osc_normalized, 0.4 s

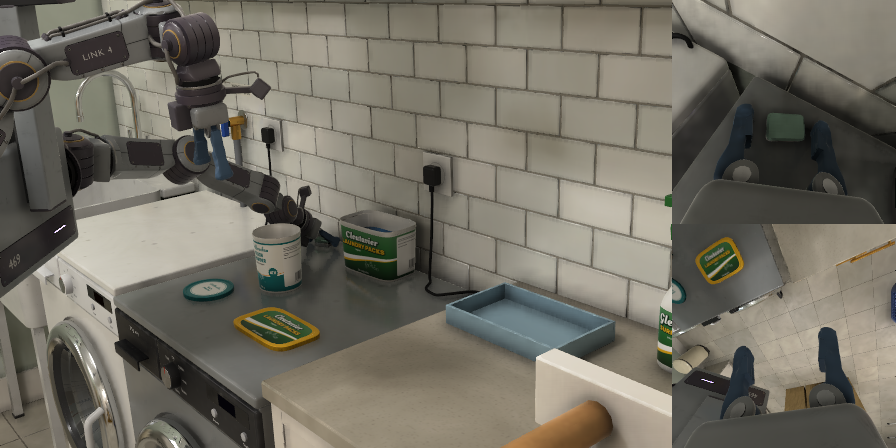R 413 -94 404, 3 10 -99, 59 -80 -7, 72. L 431 696 18, 40 68 -62, 86 -51 0, 64. Base. Camera 757 -1234 678, -14 94 -30, 99 13 -6

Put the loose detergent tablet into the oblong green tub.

[0.000, 0.000, 0.000, 0.000, 0.000, 0.000, -1.00, 0.000, 0.000, 0.000, 0.000, 0.000, 0.000, -0.03, 0.000, 0.000, 0.000]
